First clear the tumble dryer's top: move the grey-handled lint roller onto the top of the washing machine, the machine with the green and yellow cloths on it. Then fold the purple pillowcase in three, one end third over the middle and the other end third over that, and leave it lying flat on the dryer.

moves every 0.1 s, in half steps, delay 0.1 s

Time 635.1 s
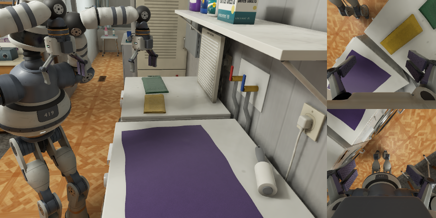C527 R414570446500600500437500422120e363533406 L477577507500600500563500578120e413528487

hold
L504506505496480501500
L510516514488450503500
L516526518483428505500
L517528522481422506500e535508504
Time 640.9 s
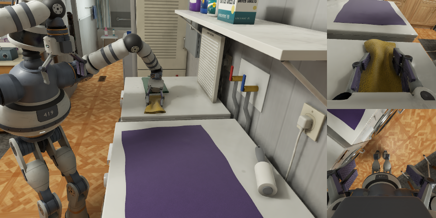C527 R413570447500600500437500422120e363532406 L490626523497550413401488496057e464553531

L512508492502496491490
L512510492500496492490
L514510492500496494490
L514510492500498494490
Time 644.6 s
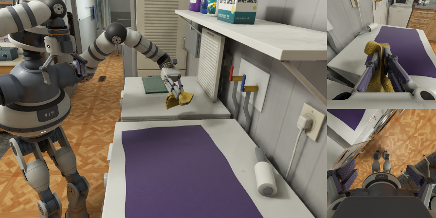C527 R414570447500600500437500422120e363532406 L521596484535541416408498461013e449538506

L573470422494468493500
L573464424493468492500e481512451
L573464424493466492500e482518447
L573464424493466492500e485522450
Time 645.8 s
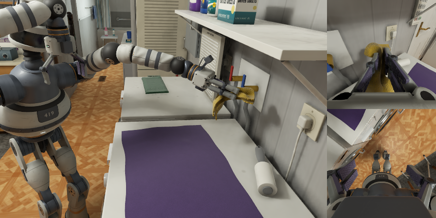C527 R414570446500600500437500422120e363533406 L563574439584523451449500414013e449555485

Le505512496
hold
hold
L502500501500496500500
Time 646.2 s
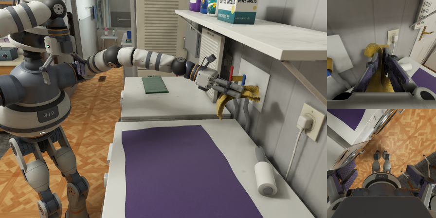C527 R414570446500600500437500422120e363533406 L565573437586521453452500412013e451558484

hold
hold
hold
R502504499e495494504 L500508500
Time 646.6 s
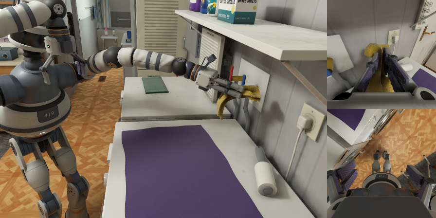C527 R414570446500600500437500422120e363533406 L565573438586521454453500412013e451559484

R503518497501500502500e484490511 L502526499e506502507
R503534497e477496519 L503546497501498502500e511508509
R503548497502500501500e484520511 L503560497e511518507
R500552500e503548491 L499558498e503526497
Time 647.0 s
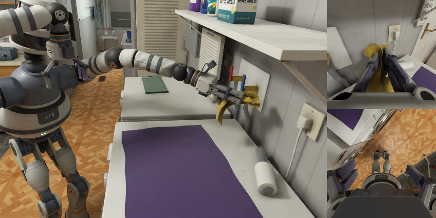C527 R414575446499600501437500422120e361532408 L566580437586522454453500412013e452560486

R498554501e520564475 L498552501500498500500e497530490
R498548501e524566474 L498546501e497532490
R500542500e522560481 L498536501e496530493
R498540501e519558486 L499534502e496530495
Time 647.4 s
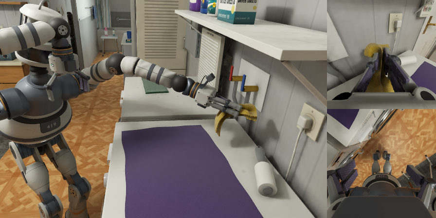C527 R414586446499600501437500422120e363543405 L566591437586523454453500412013e453566485

R499542502e519558486 L498536501e498534494
R498540501e517556489 L500534500499498498500e498534494
R499542502e517554489 L500536500e498536494
R498542501498500501500e516554489 L501536502e498536494
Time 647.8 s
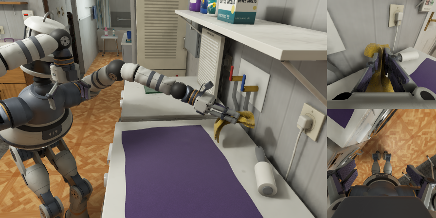C527 R414594446499600501437500422120e367555402 L565599437586522454453500412013e452572484

R502544499e516552491 L499536502e499534496
R503538497501500502500e513548494 L498528501498498499500e498530501
R503526497e507536496 L498516501e499520504
L500502500e499508504
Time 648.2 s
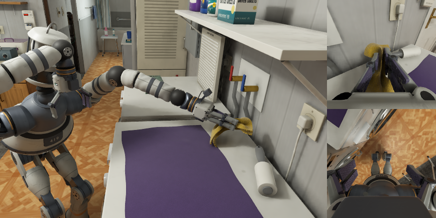C527 R414602446499600501437500422120e370565400 L565605437586521454453500412013e452579484

hold
L501500502
hold
hold
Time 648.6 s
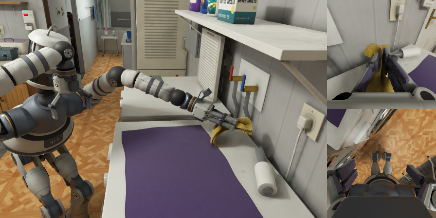C527 R414603446498600501437500422120e370567400 L565605438586521454453500412013e452579485

L528516488498498494500
L555530473497498490500
L566540468495498491500
L557540466496500493500
